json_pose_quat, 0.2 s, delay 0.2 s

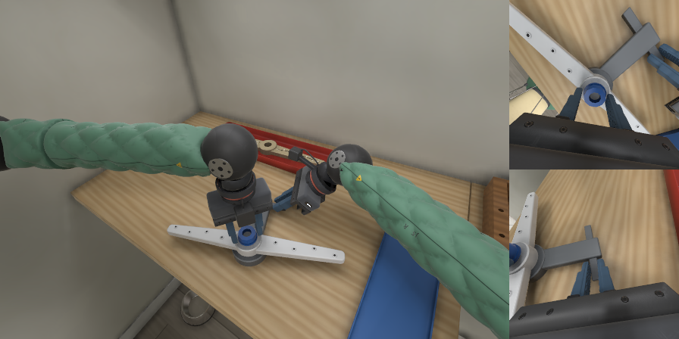R 767 53 19, -18 70 -69, 97 26 0, 14. L 627 60 69, -1 0 -100, 73 -68 0, 43. Camera 388 -148 499, 63 44 -64, 50 -86 -10
{"right": {"position": [0.767, 0.053, 0.019], "rotation": [0.310, -0.562, -0.729, -0.238], "gripper": 0.014}, "left": {"position": [0.627, 0.060, 0.069], "rotation": [0.001, 0.917, 0.399, -0.004], "gripper": 0.043}}

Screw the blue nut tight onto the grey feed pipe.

{"right": {"rotation": [0.310, -0.562, -0.729, -0.239], "gripper": 0.000}, "left": {"rotation": [0.003, 0.908, 0.419, -0.001], "gripper": 0.003}}
